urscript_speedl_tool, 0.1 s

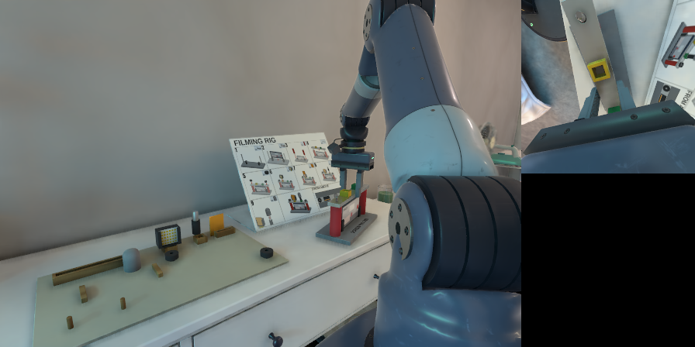R 264 236 825, 0 100 0, -80 0 60, 33. Base. Camera 1263, 0 21 98, 100 1 0

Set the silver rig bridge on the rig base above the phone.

speedl(in_tool([0.002, 0.008, 0.001, 0.03, -0.09, -0.02]), a=5)
rq_move(143)
set_base([0.000, 0.000, 0.00])
